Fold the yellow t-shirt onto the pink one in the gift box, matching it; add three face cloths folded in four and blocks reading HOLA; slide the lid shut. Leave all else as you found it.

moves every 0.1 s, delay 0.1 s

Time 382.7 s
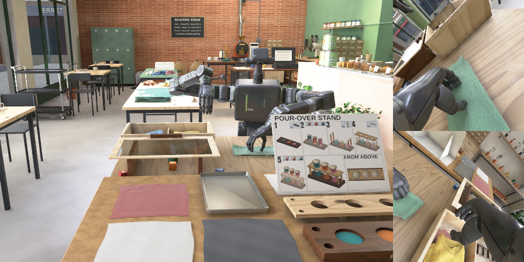C515 R514586699500600500507500400036t515521624i521572625m504572625r487573622l472575609e466565781 L579637692497600500600503503040t515481624i521426625m504426625r488425622l473424609e675574720

L501502501m500500501
L501502501
hold
Lt501500500m499500500
hold
Li500500501
hold
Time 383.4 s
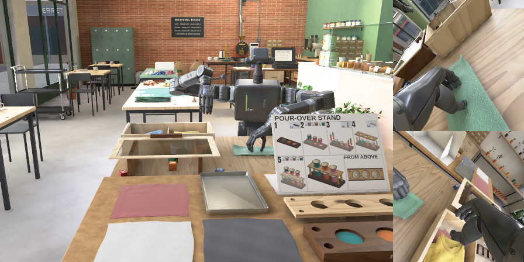C515 R514586699500600500507500400036t515521624i521572625m504572625r487573622l472575609e466565781 L579637692497600500600503503040t515481625i521426626m504426625r488425622l473424609e675574720

Lm500499500
hold
L501503501t500494500i500507500m500505500r500505500l500505500
hold
Li500508499r500505500
Lt500493499i500508499m500505500r500506500l500505500
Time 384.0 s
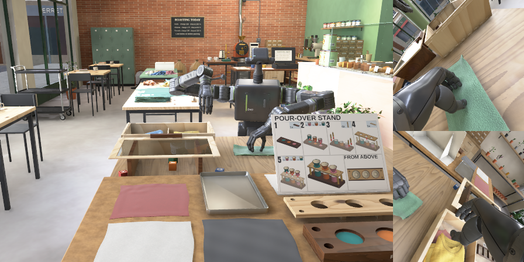C515 R514586700500600500507500400036t515521624i521572625m504572625r487573622l472575609e466565781 L579637692497600500600503503032t515478625i521432626m504431625r488430622l473429609e675574720

Lt500493499i500507499m500505500r500506500l500505500
Li500506500m500505500r500506500
Li500506500m500505500r500506500l500505500
Lt501495500i500505500m500505500r500506500l500505500
